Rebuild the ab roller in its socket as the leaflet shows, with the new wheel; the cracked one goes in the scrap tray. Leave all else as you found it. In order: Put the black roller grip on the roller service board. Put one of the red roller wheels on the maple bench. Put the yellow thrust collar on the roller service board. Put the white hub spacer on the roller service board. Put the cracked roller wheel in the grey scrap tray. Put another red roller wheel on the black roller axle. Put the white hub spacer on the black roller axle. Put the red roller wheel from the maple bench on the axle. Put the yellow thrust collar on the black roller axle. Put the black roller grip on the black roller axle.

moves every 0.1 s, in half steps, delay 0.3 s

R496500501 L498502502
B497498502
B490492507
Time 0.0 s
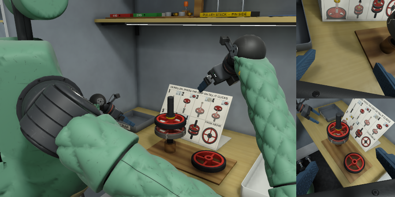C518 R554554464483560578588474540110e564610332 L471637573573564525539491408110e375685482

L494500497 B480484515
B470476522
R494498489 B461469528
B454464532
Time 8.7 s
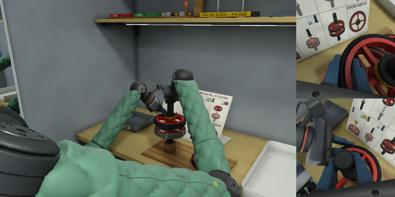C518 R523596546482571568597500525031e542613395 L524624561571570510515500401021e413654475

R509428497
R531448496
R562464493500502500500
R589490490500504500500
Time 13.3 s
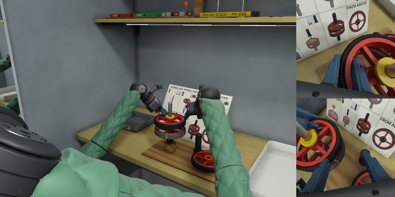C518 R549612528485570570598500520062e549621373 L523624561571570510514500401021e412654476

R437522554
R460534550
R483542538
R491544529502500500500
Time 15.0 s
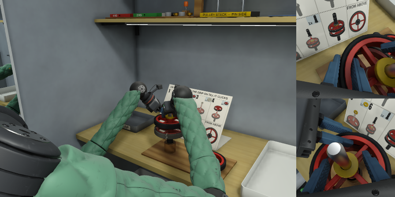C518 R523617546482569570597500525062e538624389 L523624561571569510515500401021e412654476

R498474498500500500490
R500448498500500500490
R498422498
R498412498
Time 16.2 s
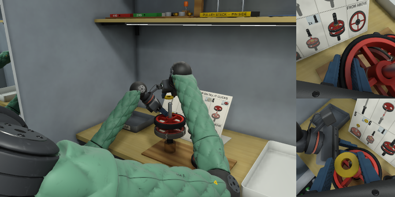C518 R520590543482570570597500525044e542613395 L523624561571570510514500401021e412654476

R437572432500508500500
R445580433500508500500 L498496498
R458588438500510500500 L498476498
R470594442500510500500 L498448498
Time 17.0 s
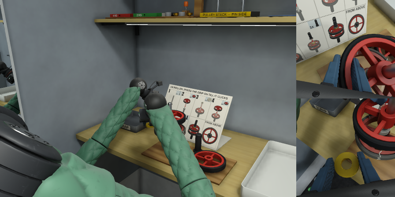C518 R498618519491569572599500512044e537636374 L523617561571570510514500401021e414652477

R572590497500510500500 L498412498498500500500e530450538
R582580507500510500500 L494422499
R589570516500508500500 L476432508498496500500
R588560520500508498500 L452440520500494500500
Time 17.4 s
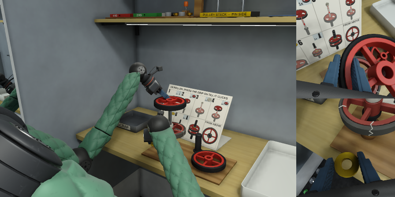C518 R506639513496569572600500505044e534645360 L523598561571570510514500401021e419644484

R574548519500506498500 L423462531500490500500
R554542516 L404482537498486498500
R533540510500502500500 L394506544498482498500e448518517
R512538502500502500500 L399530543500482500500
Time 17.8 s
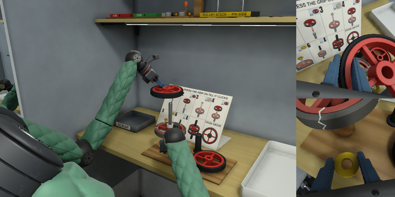C518 R524653517500569572600501499044e535646355 L517584564570570512517500401021e422637489

R500534500 L401550541500480502500
R498526498 L408560536500480500500
R500514498 L416570536500480500500
R500506498 L421578534500480500500e443544479
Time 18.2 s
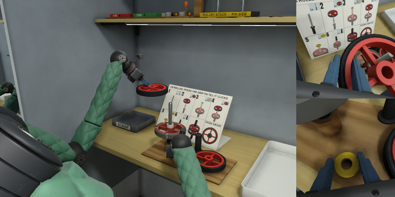C518 R530661519501570572600501498044e535646355 L497587573569569521529500404021e411641492

L428582530498482500500e445542476
L430586528498482500500e450540471
L441582522500486500500e459534470
L452572518500490500500e466528476
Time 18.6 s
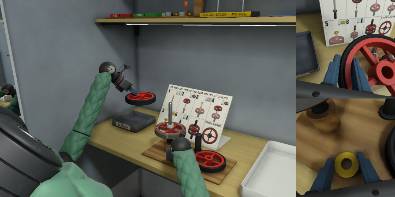C518 R530663519501570572600500498044e534647354 L480602581565569530542500409021e399651488

L465556512500492500500
L479538506
L492518501
hold
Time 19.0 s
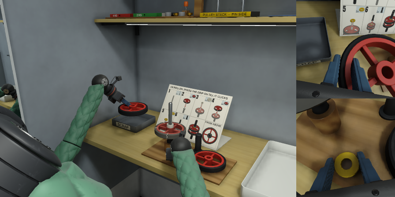C518 R530663519502570572600500498044e534647354 L469618586562570536550500414021e389660481

L501498496
hold
hold
hold
hold
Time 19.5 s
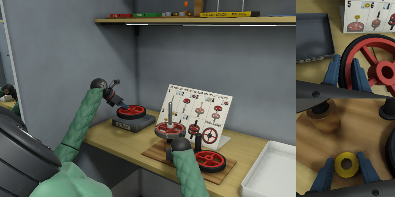C518 R530663519502570572600500498044e534647355 L467622587562570537551500414021e386662479

L501498496
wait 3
R501500496500500500518
hold
hold
R498500498
hold
hold
R499490492 L499510496500498500500e515498495
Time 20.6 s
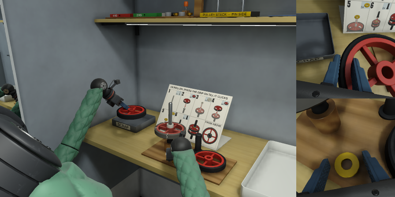C518 R530663519501570572600500498061e534647354 L467621587562570537551500414021e387662479

R500468480500502500500 L499532496e534508472
R499440471500504500500 L497562493500494500500e535518453
R496414467500506500500 L497586493500490500500e516526446
R492396476500506500490 L495602493500488500500e496530446
R487392494500508500500 L491604496500486498500e515526438
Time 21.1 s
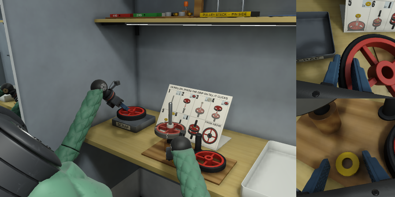C518 R530661517502570572600500497062e534647353 L467624587561570537552500415021e389663476

R485390516498510500500 L492606497500488500500e537520431
R481400535498510500500 L496592497500490500500
R480410555498508500500 L498572498500492500500
R477420571498508500500 L496556497
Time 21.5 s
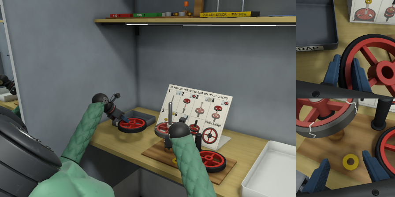C518 R528641513505569572600500492054e538643354 L466644586558570542559500419021e390670463

R479440582500508500500 L496538497
R484466587500506500500 L498526498
R494496578500506500500e467480581 L501516496
R500520565
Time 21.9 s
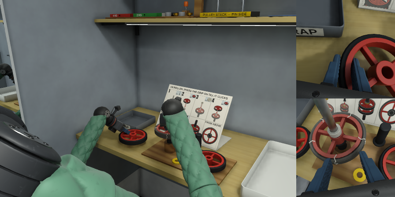C518 R525624522509571570599500487052e538635372 L465659586556570545563500422021e393673453

R506540546
R508546532
R507542518
R501534506
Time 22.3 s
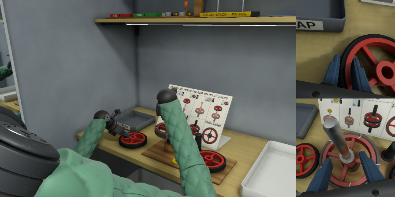C518 R523619539512571569598500482052e533631387 L465664586556570545563500422021e392674451

R498520498 L498500498
R499510496
hold
hold
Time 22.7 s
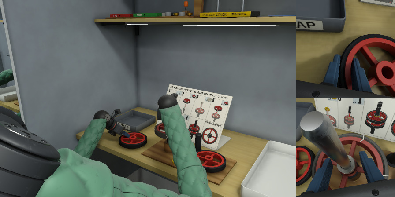C518 R524628546513571569598500482052e530633389 L465664586556570545563500422021e392674451

hold
R500500498500500500460 L500500498500500500519
R500500498500500500460
R500500498500500500460
R501500496500500500468
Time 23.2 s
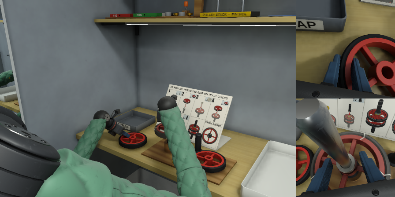C518 R524629545513571570598500482052e530633389 L465664586556570545563500422021e392674451

hold
hold
R498486498
R498462498
R498434498 L500488498
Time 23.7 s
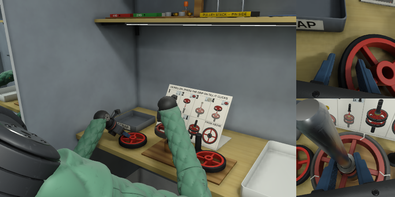C518 R524629545513571569598500482031e530633389 L465664586556570545563500422040e392674451

R501414496 L500466498
R501402496 L501454496e509488526
R501398496 L501458496
R499406496 L510460492500502500500
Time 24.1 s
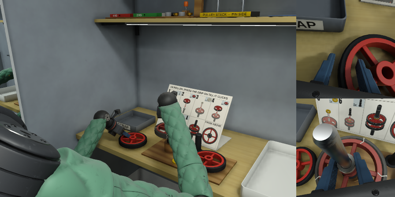C518 R524624546513571569598500482031e532630391 L465664586556570545563500422040e392674451

R498414498e506458534 L525454484500504502500
R499428496e503464531 L545442474500508502500
R497450495 L561428466500512502500
R482470487 L572418460500514502500
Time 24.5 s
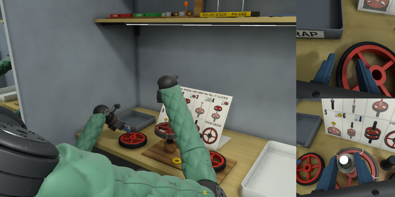C518 R524602545513571569598500482031e535621396 L466655585556570545563500422040e394672454

R458490472 L579418455497516504500e552464536
R433508457500498500500 L582426454497518504500e550462538
R416522446500496500500 L584428452497518504500e553460534
R409536441500494500500 L588436451497518504500e558458527
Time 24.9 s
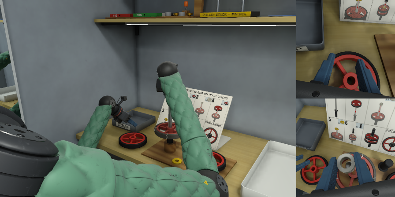C518 R523591545513571569598500482031e536616399 L477641579558571541557501418040e402668458

R416550438500494500500 L590444451497518504500e559458523
R428566438500494500500 L594454450500516502500e560460517
R442580437500494500500 L594466452500514502500e557464510
R464590443500494500500 L582490462498510502500e546470504
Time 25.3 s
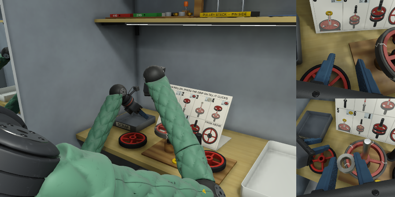C518 R507595535511571570599500484031e534623395 L494626570560573532547500411040e412661463

R487598449500494500500 L565510477500508502500
R513604460500494502500 L545536490500504500500
R536602470500494502500 L527552499
R555596479500494500500 L514558502
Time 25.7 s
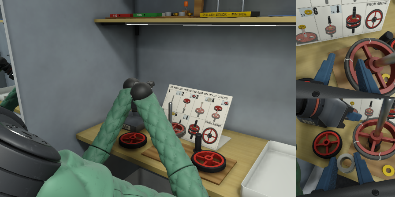C518 R495609524509570571599500488031e531635385 L513619561562574525537500407040e422655464

R569592488500494500500 L504556503
R578584496500494500500 L498548500e488508498
R583578501500496500500 L498536500
R585570503500496498500 L498524500
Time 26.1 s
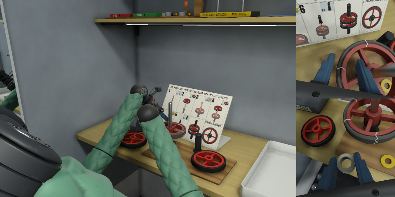C518 R501630517505571571600500492031e532643369 L520628560562574524536500407040e423656461

R582562507
R570552507500498500500
R552540505500498500500
R532532504
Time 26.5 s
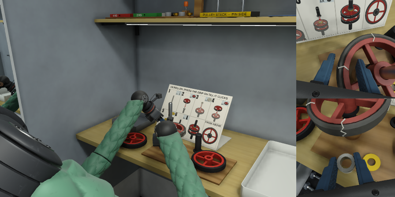C518 R518646517503571571600500496031e536644359 L520636561562574524536500407040e420659459

R512530502
R500530500
R496526499
R496520499
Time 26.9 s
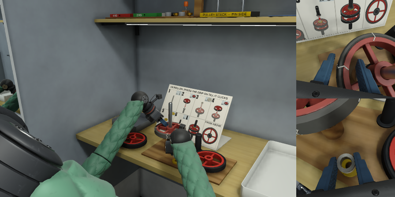C518 R529655518502571571600500497031e538643356 L520637560562574524536500407040e420659459

hold
R498502500
hold
hold
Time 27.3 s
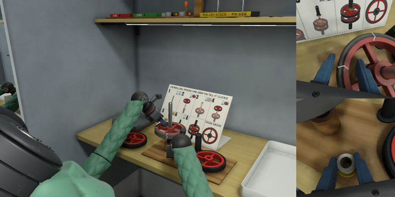C518 R530661518502571571600500497031e537644355 L520637560562574524536500407040e420659459

hold
hold
R496500501 L494502501
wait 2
L498500500
hold
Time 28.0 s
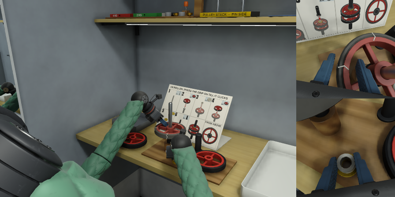C518 R530661518502571571600500497031e536645355 L520637560562574524536500407040e420659459

R498500500500500500521 L498500500500500500460
hold
hold
hold
hold
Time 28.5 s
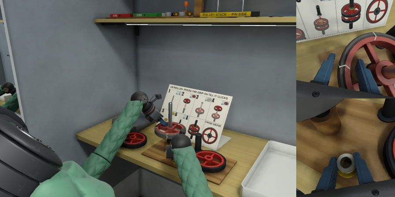C518 R530661518502571571600500497031e536645355 L520637561562574524536500407036e420659459

hold
R498500498 L498498500
R507486493 L498478500
R521468486 L496450499
R546450480 L496420497
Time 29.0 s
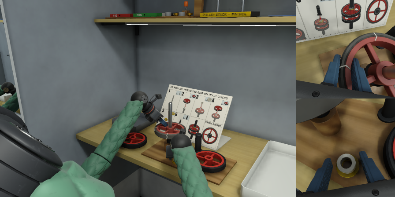C518 R530661519502571571600500497052e536645355 L520637561562574524536500407021e420659459

R567448478502502500489 L498406498e531460542
R587450479 L498396498e532454546
R597462483 L498396500e534450547
R602474484500502498500 L498396500e537446543
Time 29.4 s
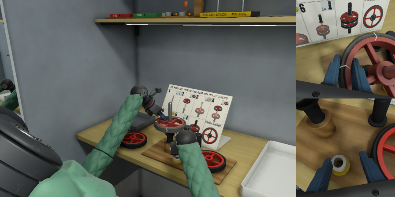C518 R537654516502571571600500497052e540642353 L520626561562574524536501407021e423656461

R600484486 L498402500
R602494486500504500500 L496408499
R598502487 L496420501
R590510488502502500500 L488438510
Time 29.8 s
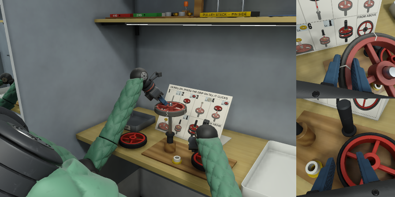C518 R554647512503570571600500496041e547635349 L520608561562575524536501407021e429648469

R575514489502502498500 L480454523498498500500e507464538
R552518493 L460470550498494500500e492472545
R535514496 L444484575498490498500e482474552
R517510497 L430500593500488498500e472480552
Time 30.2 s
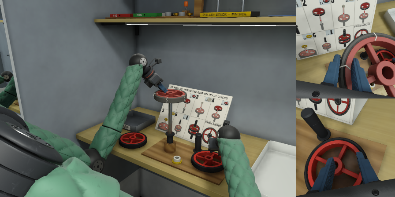C518 R577648509504570572600501494041e551630347 L519590562562575524536501407021e434639474

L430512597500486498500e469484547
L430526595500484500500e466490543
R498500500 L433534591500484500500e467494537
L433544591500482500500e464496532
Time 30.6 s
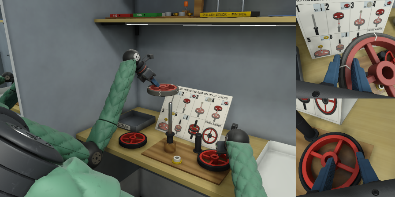C518 R584650508504569572600500494041e552629346 L510587575561574527541500409021e431636483

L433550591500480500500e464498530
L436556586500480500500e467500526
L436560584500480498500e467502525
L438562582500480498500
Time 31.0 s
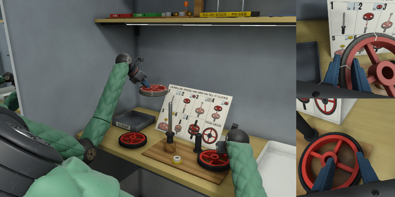C518 R584650508505569572600500493041e552629346 L497594595557575534551500414021e423636490

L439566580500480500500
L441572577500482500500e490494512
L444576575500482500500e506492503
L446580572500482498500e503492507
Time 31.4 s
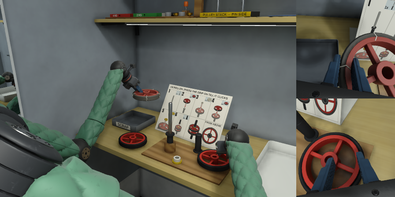C518 R584650509505569572600500493041e552629346 L485606612552574542563500422021e415638494

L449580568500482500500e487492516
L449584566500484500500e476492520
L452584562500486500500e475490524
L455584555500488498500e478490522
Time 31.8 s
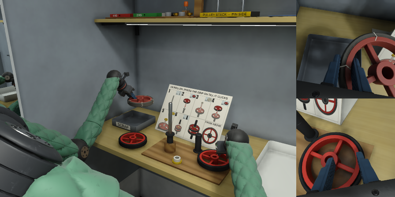C518 R584650509505569572600500494041e552629346 L472623631545575549573500432021e414638495

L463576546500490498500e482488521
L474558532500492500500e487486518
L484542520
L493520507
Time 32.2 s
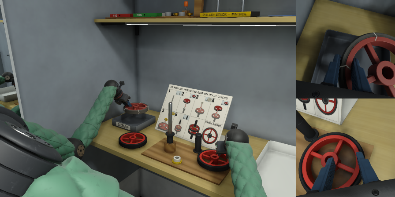C518 R584650509505569572600500493041e552629346 L464638642541575552579500438021e408638498

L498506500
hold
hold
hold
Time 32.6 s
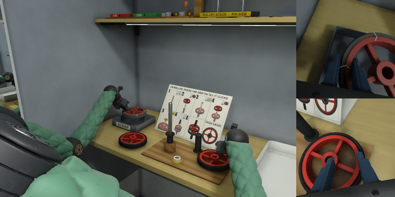C518 R584650509505569572600500493041e552629346 L460648648539575554581500441021e405638499

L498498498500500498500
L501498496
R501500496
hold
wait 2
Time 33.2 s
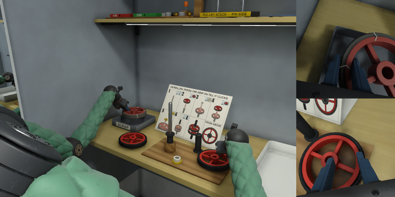C518 R584650509505569572600500494041e552629346 L461648647539575554581500441021e405638499

R514504511 L498514498
R530508524 L498532498
R536520527 L498548498
R531530522 L498550498
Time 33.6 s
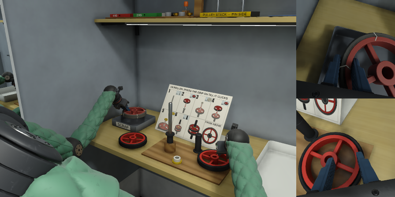C518 R584650509505569572600500494041e552629346 L461648647539575554581500441021e405638499

R519540509500500500500 L498546498
R506540503 L499536496
R498534498 L499524496
R499526496 L499520496
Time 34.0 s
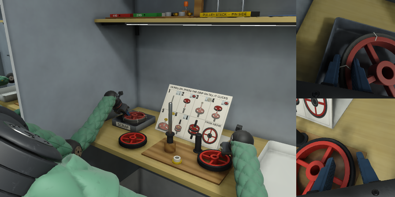C518 R591655514504570572600500494041e552628352 L461657648539575554581500441021e405640498

R499514496
R498506498
hold
hold
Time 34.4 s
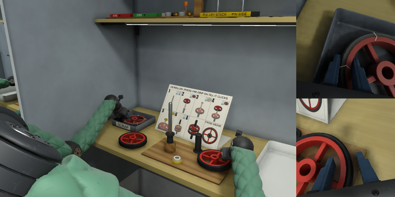C518 R591661514504569572600500494041e550630353 L460663647539575554581500441021e404641497

R500500498500500500460 L499500496502500500510
hold
hold
hold
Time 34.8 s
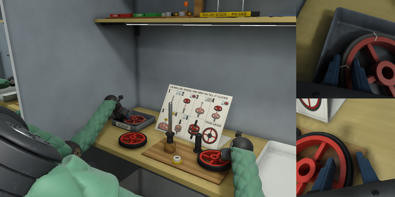C518 R591662514504569572600500494041e550630353 L460663648539575554581500441021e404641497

R498496498 L500496498
R498472498 L500476500
R498442498e507484519 L500454498e504476521
R494410499e512474523 L498446498
R486392501 L497458493
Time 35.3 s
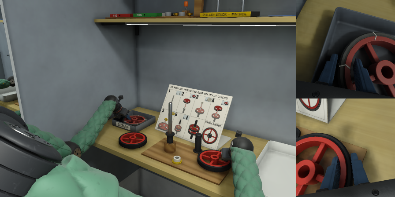C518 R591662514504570572600500494021e550630353 L460663647539574555581501441031e404642496

R479378504 L497466481
R474382508 L499476461500502498500
R466388510 L500476431500506498500
R459388513 L503474405500510498510
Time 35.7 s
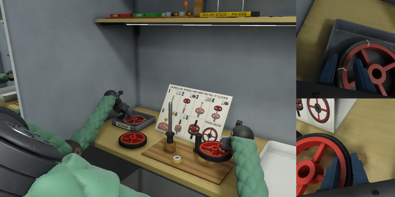C518 R590646514505569572600500494021e553625353 L461654647539574555581501441031e404640498

R450392515 L504476389502514498500e499552439
R444394518 L503484381503516496500e492556431
R435400523 L501492380503516496500e490554429
R428406526 L503502381503518496500e490548429
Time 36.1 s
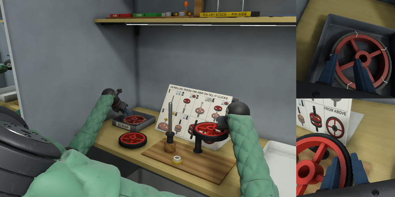C518 R585625516505569572600500494021e557617357 L460649637541574554579500439031e405648489

R418414528 L504512379503518496500e488548423
R415428529 L503518385502516498500e487544425
R409444530 L504524391502514498500e489540427
R418462528 L503526407500510498500e489534435
